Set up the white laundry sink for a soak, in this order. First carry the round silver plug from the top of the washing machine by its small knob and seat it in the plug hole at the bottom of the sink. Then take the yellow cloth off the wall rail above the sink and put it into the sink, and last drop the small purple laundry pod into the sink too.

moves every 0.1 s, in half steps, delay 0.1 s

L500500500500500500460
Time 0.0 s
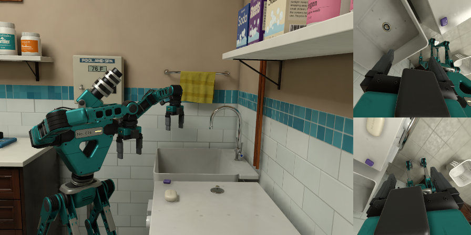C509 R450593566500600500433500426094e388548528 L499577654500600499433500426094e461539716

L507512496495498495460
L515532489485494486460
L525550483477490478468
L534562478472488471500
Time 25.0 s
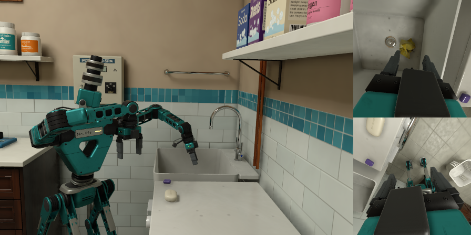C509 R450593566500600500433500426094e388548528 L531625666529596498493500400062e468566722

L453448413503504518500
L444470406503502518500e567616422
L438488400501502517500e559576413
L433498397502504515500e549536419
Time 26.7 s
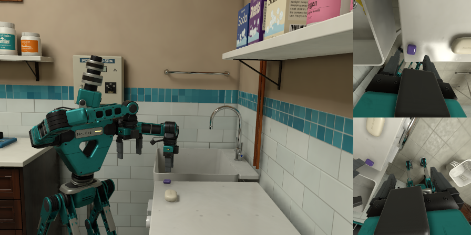C509 R450593566500600500433500426094e388548528 L494621608501600500485500401062e493586680

L492532500
L490546499501504502500
L490552499
L492548500
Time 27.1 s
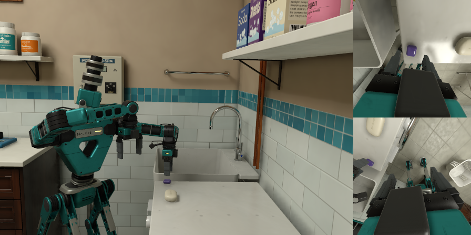C509 R450593566500600500433500426094e388548528 L492629608500600500483500401059e493589680

L496540501
L498532499
L500526500
L500514500
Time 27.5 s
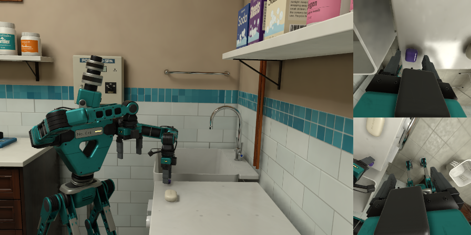C509 R450593566500600500433500426094e388548528 L491637608500600500483500401059e492592681

hold
hold
L500500500500500500468
hold
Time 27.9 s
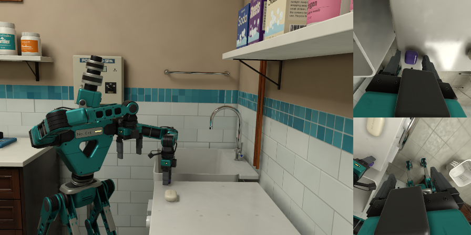C509 R450593566500600500433500426094e388548528 L491639608499600500483500401057e492592681

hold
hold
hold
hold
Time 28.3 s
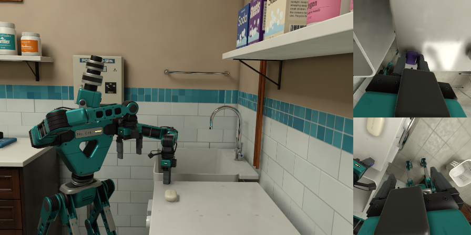C509 R450593566500600500433500426094e388548528 L491639608499600500483500401031e492592681

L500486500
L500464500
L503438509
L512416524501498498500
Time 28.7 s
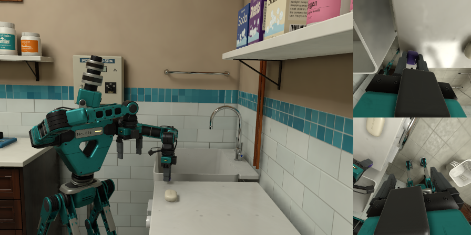C509 R450593566500600500433500426094e388548528 L491631609500600500483500401029e492590681

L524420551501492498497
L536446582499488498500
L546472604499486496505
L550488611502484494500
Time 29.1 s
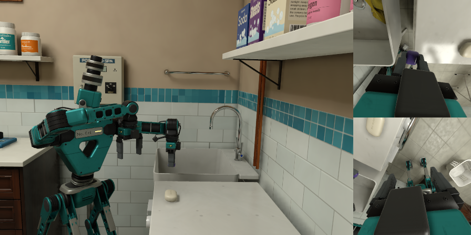C509 R450593566500600500433500426094e388548528 L499618625502600499491499400032e488583696

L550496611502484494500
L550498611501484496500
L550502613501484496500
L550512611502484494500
